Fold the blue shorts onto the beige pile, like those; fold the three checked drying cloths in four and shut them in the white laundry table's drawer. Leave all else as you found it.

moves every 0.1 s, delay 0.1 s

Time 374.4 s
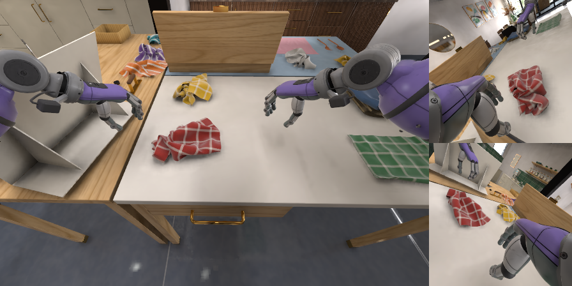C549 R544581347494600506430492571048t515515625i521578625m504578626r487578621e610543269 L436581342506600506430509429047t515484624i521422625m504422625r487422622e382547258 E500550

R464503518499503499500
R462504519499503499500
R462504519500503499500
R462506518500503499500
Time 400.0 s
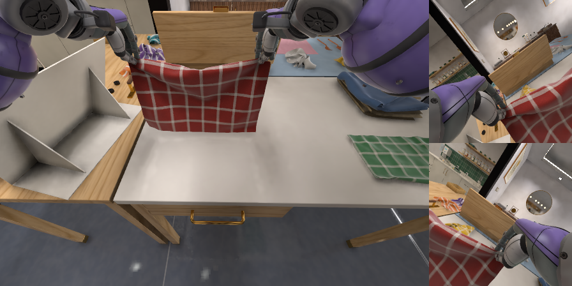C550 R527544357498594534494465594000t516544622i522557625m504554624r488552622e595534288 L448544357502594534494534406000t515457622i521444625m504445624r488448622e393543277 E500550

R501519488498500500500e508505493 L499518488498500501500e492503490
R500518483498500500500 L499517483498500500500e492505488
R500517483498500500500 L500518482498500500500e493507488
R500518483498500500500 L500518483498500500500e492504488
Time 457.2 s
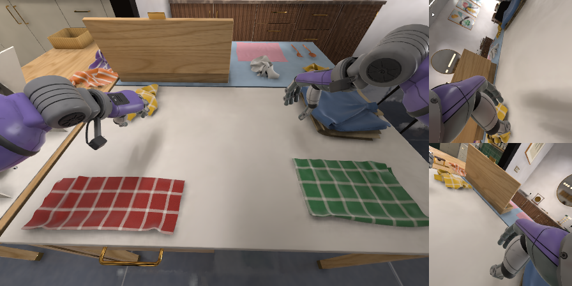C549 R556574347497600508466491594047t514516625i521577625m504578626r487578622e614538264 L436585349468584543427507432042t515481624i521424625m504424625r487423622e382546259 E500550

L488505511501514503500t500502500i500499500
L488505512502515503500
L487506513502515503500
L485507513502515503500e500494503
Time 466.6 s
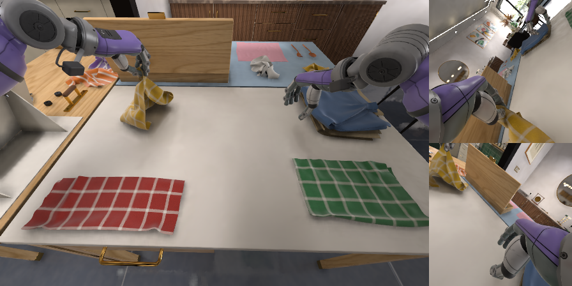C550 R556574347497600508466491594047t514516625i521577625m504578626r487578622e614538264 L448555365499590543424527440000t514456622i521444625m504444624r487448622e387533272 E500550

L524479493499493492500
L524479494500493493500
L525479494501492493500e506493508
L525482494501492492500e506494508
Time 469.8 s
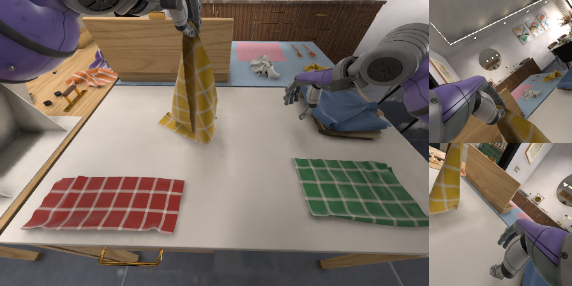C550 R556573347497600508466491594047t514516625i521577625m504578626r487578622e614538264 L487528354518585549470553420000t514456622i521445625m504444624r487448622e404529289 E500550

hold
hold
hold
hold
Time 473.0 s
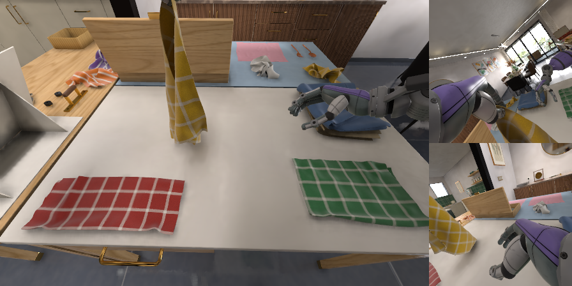C550 R554571335422560486480497598050t515514625i521579625m504579626r487579622e621541248 L480511339547585525425553461000t514455623i521444625m504444625r487449622e394527280 E500550

R492502495497502512500 L498494494499511500500e503498503
R491502495497502513500 L498494494500511500500
R491502495497502513500r500501500 L498495494500510500500r500501500
R491502495497502511500 L499495495500509500500m501504498
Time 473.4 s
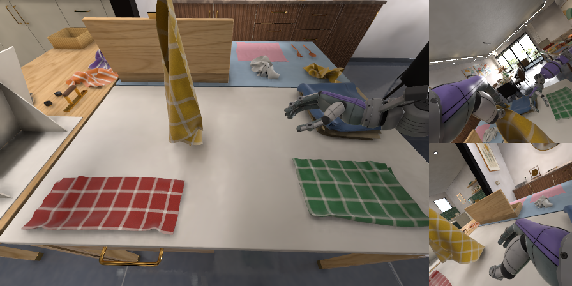C550 R551571333412545486484499599050t515514625i521579625m504580626r487580622e621543246 L479509336550585517419553474000t514456623i521445626m504445624r487449622e396526282 E500550

R492502496497502510500 L499496495500508500500
R494501497498502508500 L499497496500506500500
R497500498499501505500 L500499498500504500500
R498501499 L500499499
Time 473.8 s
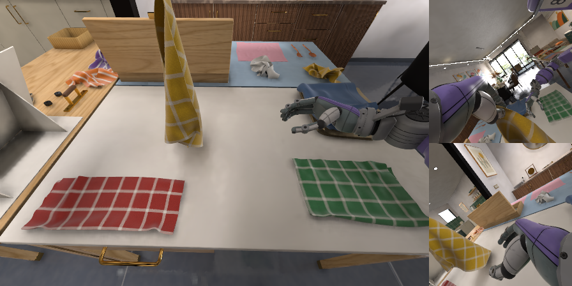C550 R548571332406532487487500599051t515514625i521579625m504580626r487580622e620546245 L479507334552585512417553482000t514456623i521445626m504445624r487450622e398527284 E500550

R499500500500500501500 L500500500499501500500
hold
L500500500
hold
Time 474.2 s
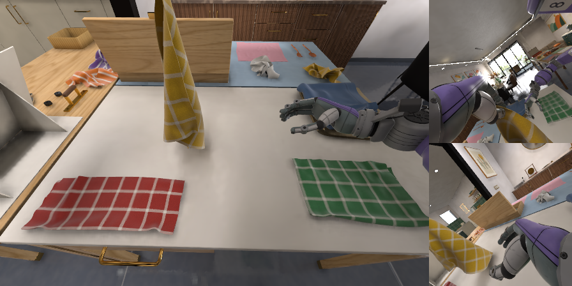C550 R547571332406531487487500599051t515514625i521579625m504580626r487580622e620546245 L479507334552585510417553483000t514456623i521445626m504445624r487450622e398527284 E500550

hold
hold
hold
hold
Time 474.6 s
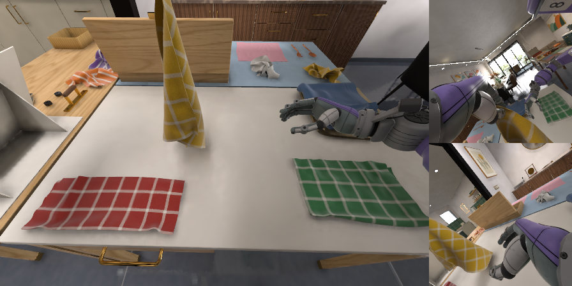C550 R547571332406531487487500599051t515514625i521579625m504580626r487580622e620546245 L479507334552585510417553483000t514456623i521445626m504445624r487450622e398527284 E500550

hold
hold
hold
hold
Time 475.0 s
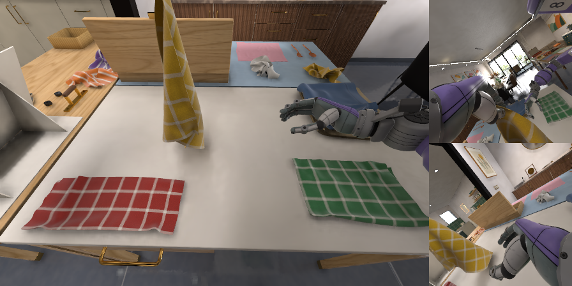C550 R547571332406531487487500599051t515514625i521579625m504580626r487580622e620546245 L479507334552585510417553483000t514456623i521445626m504445624r487450622e398527284 E500550

hold
hold
hold
hold
hold
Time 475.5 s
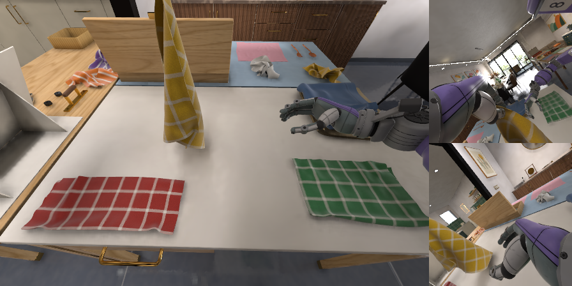C550 R547571332406531487487500599051t515514625i521579625m504580626r487580622e620546245 L479507334552585510417553483000t514456623i521445626m504445624r487450622e398527284 E500550

hold
hold
hold
hold
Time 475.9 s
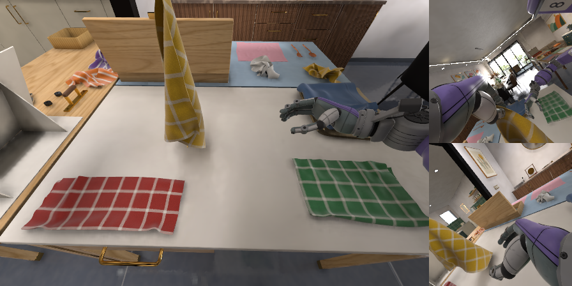C550 R547571332406531487487500599051t515514625i521579625m504580626r487580622e620546245 L479507334552585510417553483000t514456623i521445626m504445624r487450622e398527284 E500550

hold
R496499499
R492498497499501501500
R486496495499501502500e499505497
R482496494500502503500e498508498
R477495493500502503500e498508498
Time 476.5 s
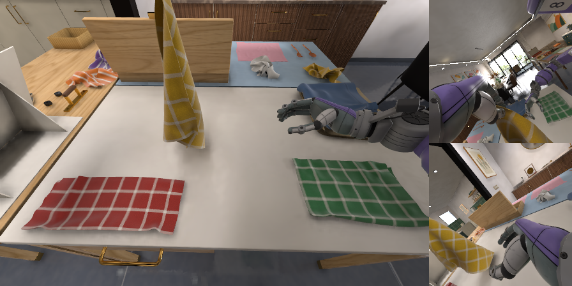C550 R544570331405530488487501599051t515514625i521579625m504580626r487580622e620547244 L479507334552585510417553483000t514456623i521445626m504445624r487450622e398527284 E500550

R474494493500502503500e498505502
R472493493500502503500e498503504
R472495493500502502500t500501500m500499500r500498500e498503505
R471496494500501502500t500505499i500497499m500498499e497502509
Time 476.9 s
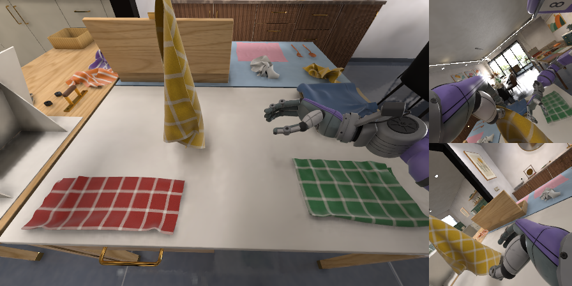C550 R534568328404526491490500600051t515514625i521579625m504580626r487580622e620549244 L479507334552585510417553483000t514456623i521445626m504445624r487450622e398527284 E500550

R471497494499501503500t500502500i500498500m500498500
R471497495499501503500t500504500i500497500m500498500
R471498496500501502500t500499500i500501500m501500500
R470499496500501502500i500501500
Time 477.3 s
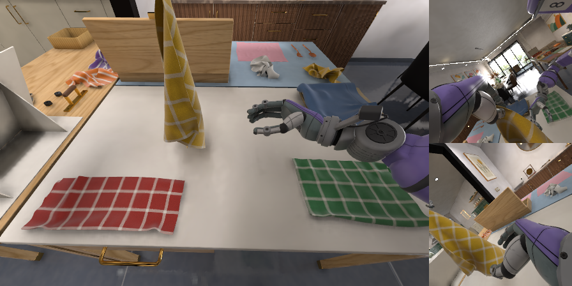C550 R522566325403522492492501600046t515517624i521577625m504578625r487579622e618550248 L479507334552585510417553483000t514456623i521445626m504445624r487450622e398527284 E500550

R470499496500501503500i500501500
R470499496
R470499497500500502500t500501500i500498500m499498500r500498500
R471500498t500505500m499499500 L500500500
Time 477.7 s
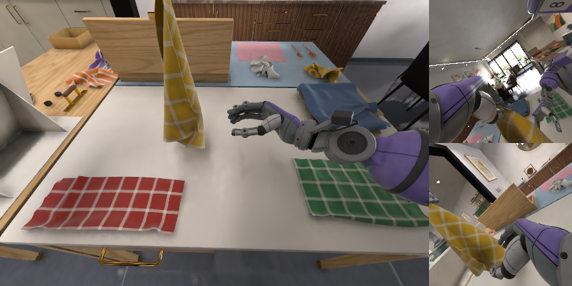C549 R509566324402519493493500600047t515516624i521578625m505578625r487579622e616545259 L479507334552585510417553483000t514456623i521445626m504445624r487450622e398527284 E500550

R471502497t500501500m499498500
R471502498500501500500t500505500i500498500m500499500
R471503498t500499500i500500501
R474504498i500501500
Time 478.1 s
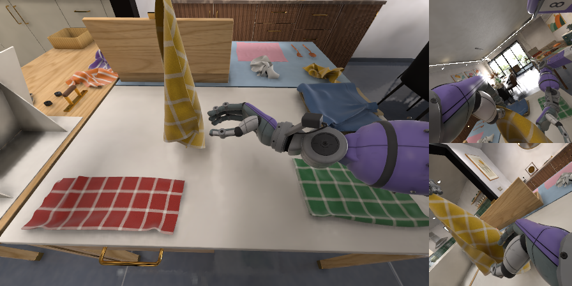C550 R497566323402517494493500600042t515519624i521576625m504576625r487577622e610539271 L479507334552585510417553483000t514456623i521445626m504445624r487450622e398527284 E500550

R478505498i500501500
R484504499
R488503499
R493502500
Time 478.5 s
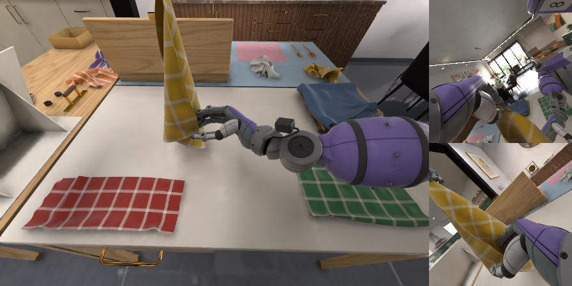C550 R488567322402517494494500600043t515518624i521576625m504576625r487577622e603539279 L479507334552585510417553483000t514456623i521445626m504445624r487450622e398527284 E500550

R498501500
hold
hold
hold
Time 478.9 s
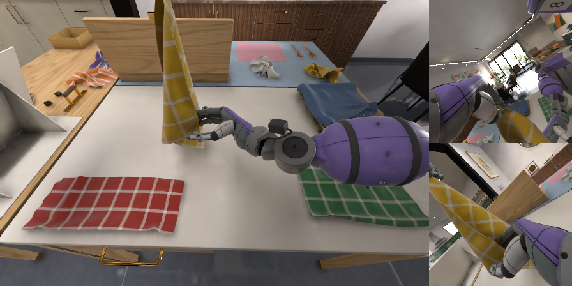C550 R486568322402517494494500600043t515518624i521576625m504576625r487577622e602540280 L479507334552585510417553483000t514456623i521445626m504445624r487450622e398527284 E500550

hold
hold
hold
hold
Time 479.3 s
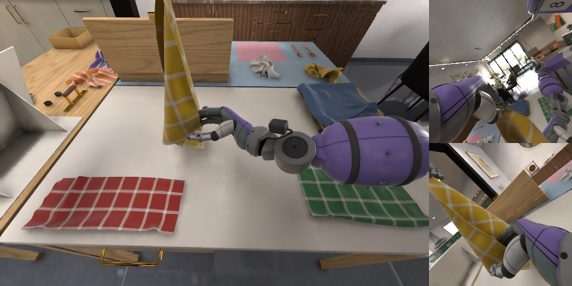C550 R486568322402517494494500600043t515518624i521576625m504576625r487577622e602540280 L479507334552585510417553483000t514456623i521445626m504445624r487450622e398527284 E500550

hold
hold
hold
hold
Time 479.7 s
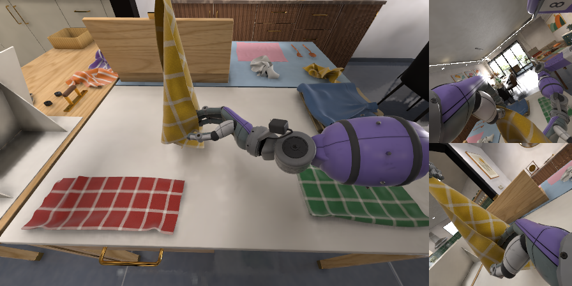C550 R486568322402517494494500600043t515518624i521576625m504576625r487577622e602540280 L479507334552585510417553483000t514456623i521445626m504445624r487450622e398527284 E500550

hold
hold
hold
hold
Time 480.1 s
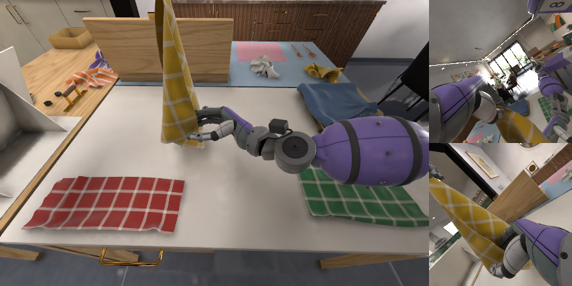C550 R486568322402517494494500600043t515518624i521576625m504576625r487577622e602540280 L479507334552585510417553483000t514456623i521445626m504445624r487450622e398527284 E500550

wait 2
Rt500501500i500498500m500499500r500498500
Rt500503500r500494500
Rt500501500i500499500r500499500
Rt500504500i500498500m500499500r500496500
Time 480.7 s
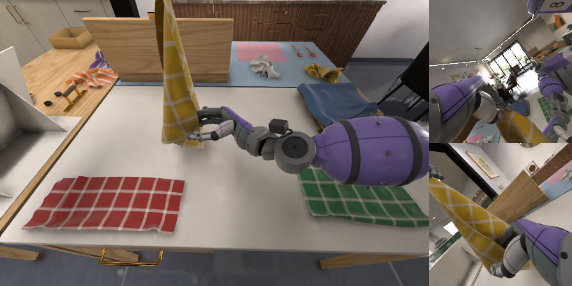C550 R486568322402517494494500600041t515519624i521575625m504575625r487573622e602540280 L479507334552585510417553483000t514456623i521445626m504445624r487450622e398527284 E500550

Rt500510498i500494499m500497499r500496500
Rt500503500i500496500m500497500r500498500
R500500501t500503500m500498500r500497500
Rt500497501m500500501r500501500
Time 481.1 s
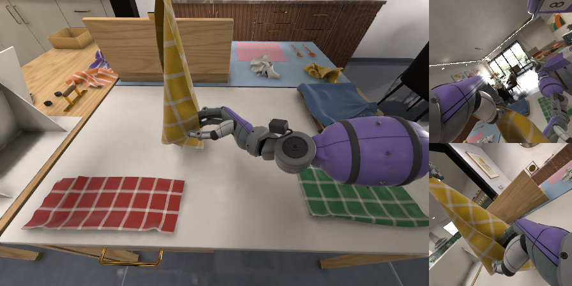C550 R486568322402517494494500600031t515525624i521570625m504572625r487570622e602540280 L479507334552585510417553483000t514456623i521445626m504445624r487450622e398527284 E500550

Rt500501500i500499500r500498500
Rt500508499i500494499m500497500r500496500
Rt500501500i500497500m500496500r500498500
Rt500503500i500498500m500498500r500497500
Rt500497501i500501501m500498500r500501500
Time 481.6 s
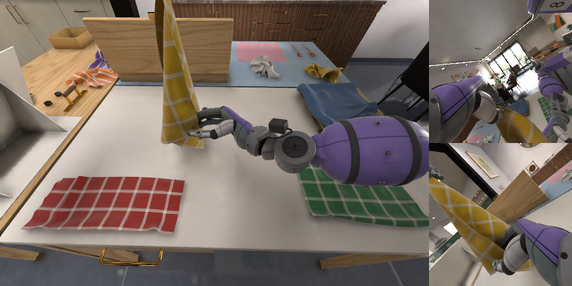C550 R486568322402517494494500600025t515529624i521567625m504570625r487567622e602540280 L479507334552585510417553483000t514456623i521445626m504445624r487450622e398527284 E500550

Rt500499500i500499500m500498500r500498500
Rt500499500i500499500m500499500r500497500
Rt500507499i500495499m500498500r500495500
Rt500502500i500498500m500497500r500499500
Rt500506499i500497499m500498499r500497500
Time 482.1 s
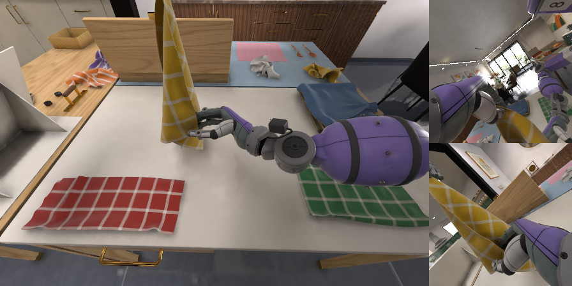C550 R486568322402517494494500600025t515528624i521566625m504568625r487564622e602540280 L479507334552585510417553483000t514456623i521445626m504445624r487450622e398527284 E500550

Rt500498501i500501501m500499500r500502500
Ri500499500m500499500r500499500
R500500501t500499500i500501500m500500501r500498500
Rt501507498i500496499m500497499r500496500
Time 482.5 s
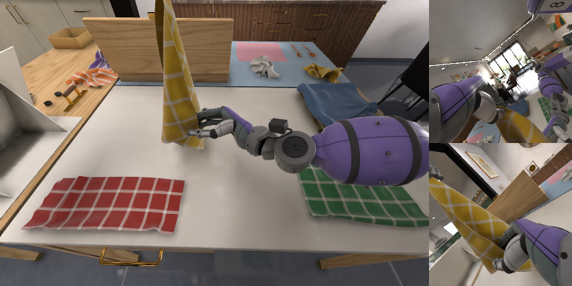C550 R486568322402517494494500600021t515529624i521564625m504566625r487563622e602540280 L479507334552585510417553483000t514456623i521445626m504445624r487450622e398527284 E500550

Rt500502500i500499500m500497500r500501500
Rt500506499i500497499m500498499r500498500
Rt500510497i500494498m500497499
Rt500499500i500501500m500500501r500499500
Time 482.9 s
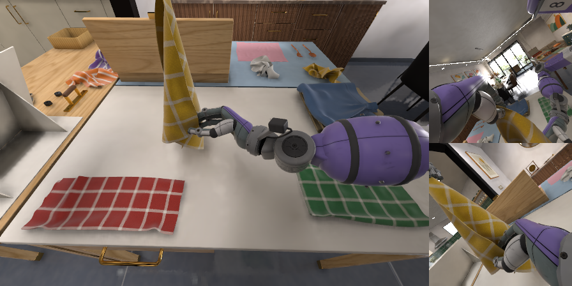C550 R486568323402517494494500600013t515534623i521561624m504563625r487561622e602540280 L479507334552585510417553483000t514456623i521445626m504445624r487450622e398527284 E500550

Rt500501500i500499500m500499500r500498500
Rt499495503i500502502m500498501r500501500
Rt500501500i500500501m500499499r500498500
Rt500497501i500502501m500500501r500501500
Rt500499500i500499500m500499500
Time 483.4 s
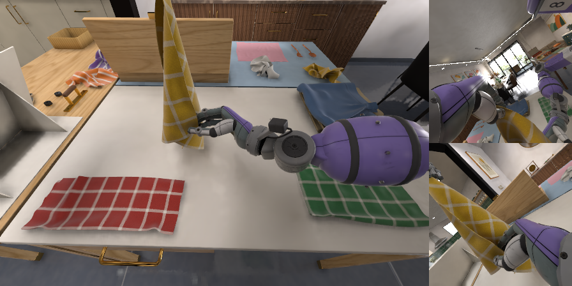C550 R486568323402517494494500600011t515535624i521561625m504561625r487560622e602540280 L479507334552585510417553483000t514456623i521445626m504445624r487450622e398527284 E500550

Rt500499501m500499501r500498500
Ri500499500m500499500r500496500
R500500501t500506498i500496499m500498499r500495500
Rt500502500i500497500m500497500r500499500
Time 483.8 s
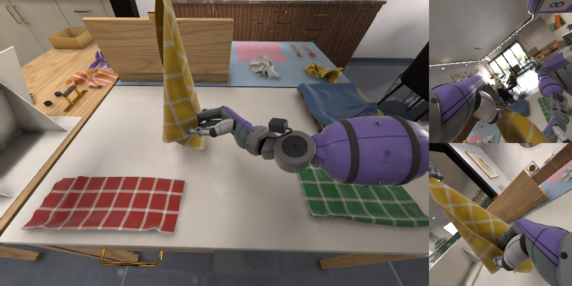C550 R486568323402517494494500600011t515534624i521560625m504560626r487557622e602540280 L479507334552585510417553483000t514456623i521445626m504445624r487450622e398527284 E500550

Rt500506498i500497499m500498499r500498500
Rt501511497i500495498m500497499
Rt502518493i500491496m500495497r500497500
Rm500495498
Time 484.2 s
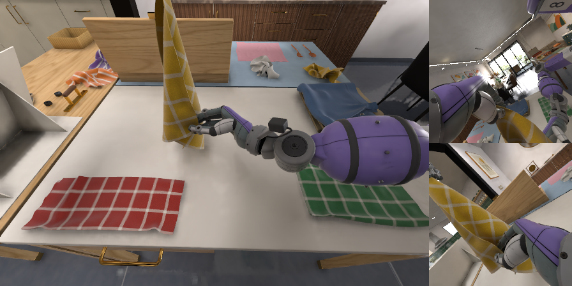C550 R486568323402517494494500600000t516542622i521556624m504557624r487555622e602540280 L479507334552585510417553483000t514456623i521445626m504445624r487450622e398527284 E500550

hold
hold
hold
hold
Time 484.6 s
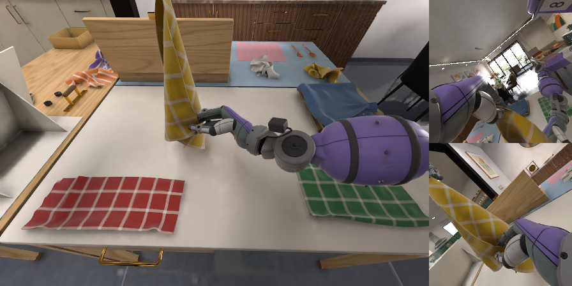C550 R486568323402517494494500600000t516543622i522556624m504556624r487553622e602540280 L479507334552585510417553483000t514456623i521445626m504445624r487450622e398527284 E500550

hold
hold
hold
hold
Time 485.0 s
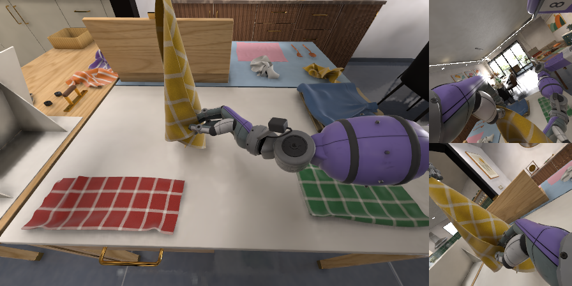C550 R486568323402517494494500600000t516543622i522556624m504556624r487553622e602540280 L479507334552585510417553483000t514456623i521445626m504445624r487450622e398527284 E500550

hold
R504500500 L501500499500499500500
R509499500 L501501499500497500500
R516498501500500499500 L502502500500495500500
R521498501 L502502500499494500500
R526497502 L503503499498493500500
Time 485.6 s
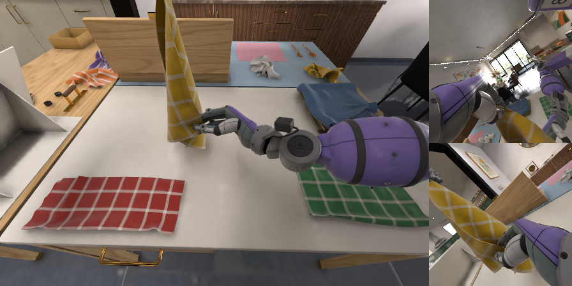C550 R491567323402518494494500600000t516543622i522556624m504556624r487553622e606539276 L480508334551585513418553479000t514456623i521445626m504445624r487450622e397527283 E500550

R531496502500500499500 L504504499498491500500
R532495503 L504505500498490501500
R532494503500500499500 L504505500499491500500
R531494503500499499500 L505505499499491500500
